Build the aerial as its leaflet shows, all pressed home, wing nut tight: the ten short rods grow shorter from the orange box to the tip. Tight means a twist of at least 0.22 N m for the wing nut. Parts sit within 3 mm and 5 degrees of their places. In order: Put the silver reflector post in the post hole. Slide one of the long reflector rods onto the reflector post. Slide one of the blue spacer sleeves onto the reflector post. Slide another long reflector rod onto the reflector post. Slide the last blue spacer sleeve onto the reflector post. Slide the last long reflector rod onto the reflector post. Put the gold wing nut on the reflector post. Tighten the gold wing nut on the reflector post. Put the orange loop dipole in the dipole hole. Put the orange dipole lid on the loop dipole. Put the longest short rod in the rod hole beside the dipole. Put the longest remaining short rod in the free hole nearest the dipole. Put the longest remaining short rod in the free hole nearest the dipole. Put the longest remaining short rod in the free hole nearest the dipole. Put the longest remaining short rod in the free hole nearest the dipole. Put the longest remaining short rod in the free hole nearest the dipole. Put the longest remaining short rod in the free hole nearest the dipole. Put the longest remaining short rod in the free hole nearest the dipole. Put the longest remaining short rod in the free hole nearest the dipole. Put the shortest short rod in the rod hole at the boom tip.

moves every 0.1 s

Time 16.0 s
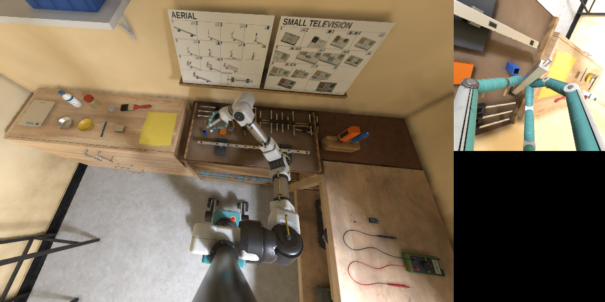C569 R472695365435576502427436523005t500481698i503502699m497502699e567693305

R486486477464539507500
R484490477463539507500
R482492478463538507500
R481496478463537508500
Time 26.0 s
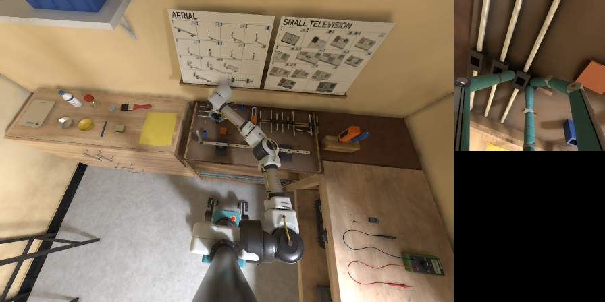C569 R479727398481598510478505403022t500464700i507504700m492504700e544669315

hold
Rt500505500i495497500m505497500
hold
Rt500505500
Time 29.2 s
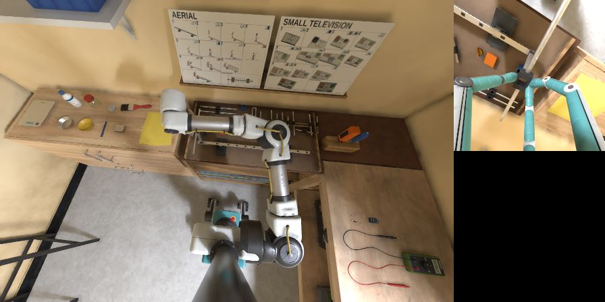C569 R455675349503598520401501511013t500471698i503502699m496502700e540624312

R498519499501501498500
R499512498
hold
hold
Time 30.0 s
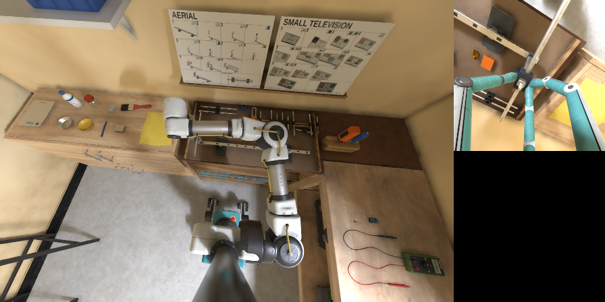C569 R455686349505598521401502512013t500471698i503502699m496502700e540628313

R499547499e505522505
R500550499
R499550498
R499544499
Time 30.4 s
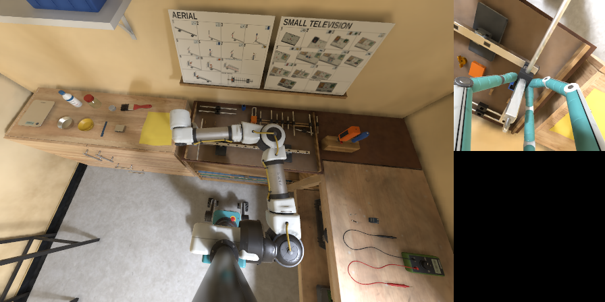C569 R455703349505598521401502512013t500471698i503502699m496502700e541636315

R499535499
R499521499
hold
hold
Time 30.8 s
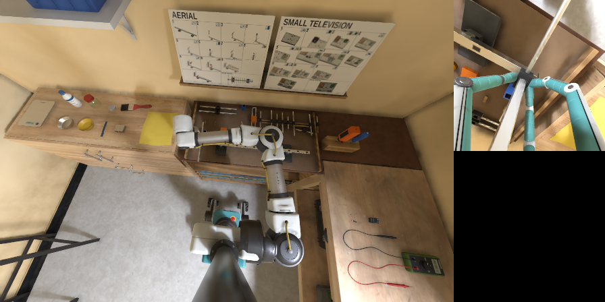C569 R455710349505598521401502512013t500471698i503502699m496502700e541641316

hold
hold
Rt500491500i504502500m497502500
hold
Rt500490500m497502500
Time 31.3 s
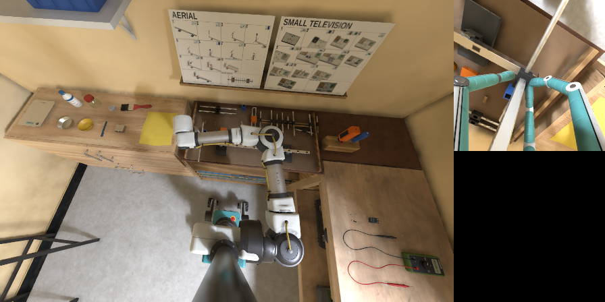C569 R455710349505598521401502512022t500463698i506503699m494504700e541641316

hold
Rt500499501
Rt500502501
hold
hold
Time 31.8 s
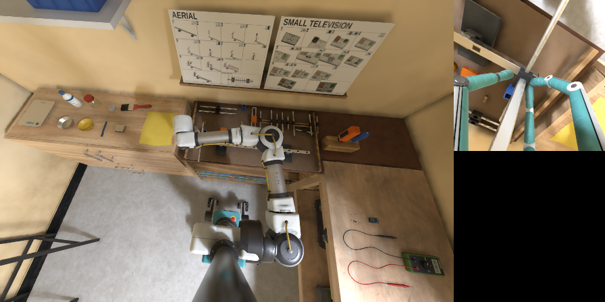C569 R455710349505598521401502512024t500462699i507504699m493504700e541641316

hold
R495489497
R492480494500498501500
R493477489500489504500
R499483484500478507500
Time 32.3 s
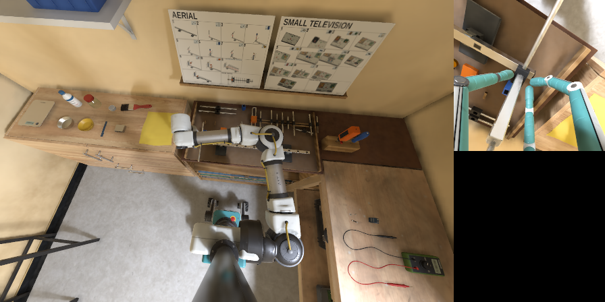C569 R453706348503598521400501509024t500462699i507504699m493504700e541639316

R506489480501465511500
R510492476502456515500e562518499
R514494475505451517500e573524494
R517495476508450517500
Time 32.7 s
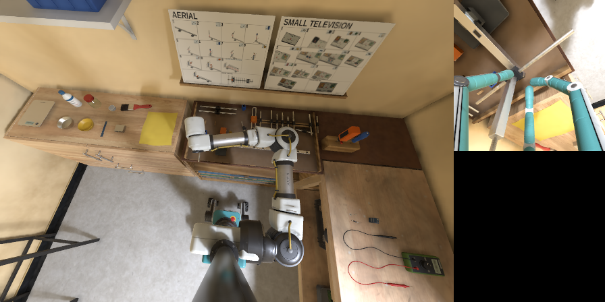C569 R454703340478596519408487464024t500462699i507504699m493504700e560644315

R520499481511451517500
R522502488514451518500
R526508500516453517500
R529512514517455516500
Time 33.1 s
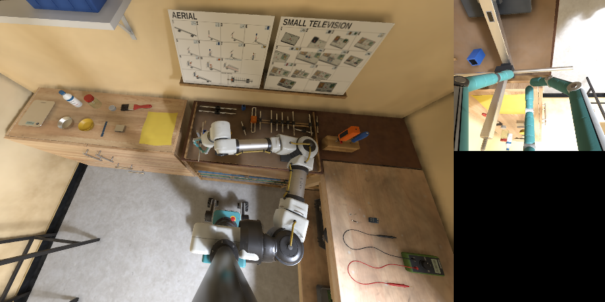C569 R459703336450586512446480418024t500462699i507504699m493504700e584656309

R529515532516461512500
R527517548515468508500
R521519561512475504500
R514519565510481502500
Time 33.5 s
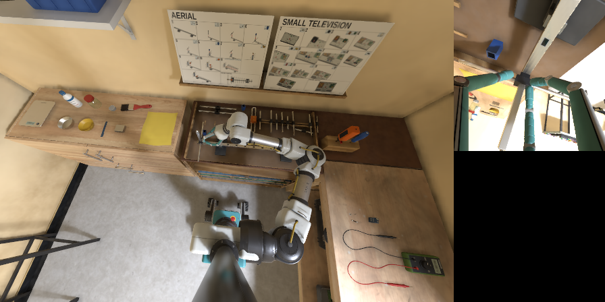C569 R467708349437578503485492401024t500462699i507504699m493504700e592665304

R505518556508486500500e478506511
R497516541506491499500
R496510523
hold
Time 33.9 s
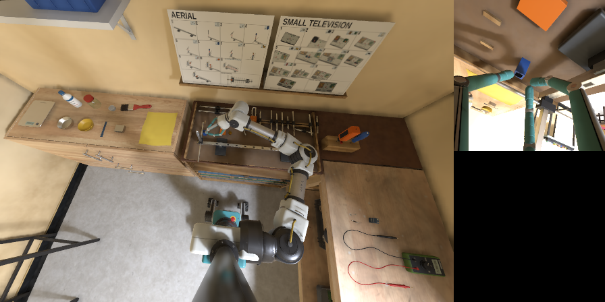C569 R468714364437578500499499400024t500462699i507504699m493504700e585667307

R499500502
hold
R499499499501500500500
hold
hold
